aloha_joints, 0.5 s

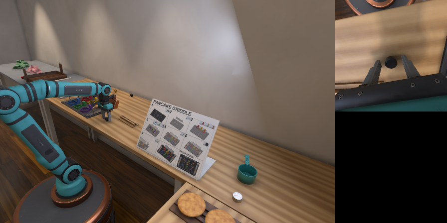R joints 1 -24 129 0 75 -1, 401 -4 22, 0 0 -100, 0 100 0, 52. Base. Camera -375 -1085 695, 74 52 -43, 58 -81 3
[0.011, -0.422, 2.248, 0.002, 1.316, -0.015, 0.48, 0.000, 0.000, 0.000]

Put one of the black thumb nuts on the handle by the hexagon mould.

[0.011, -0.423, 2.245, 0.002, 1.321, -0.015, 0.00, 0.000, 0.000, 0.000]
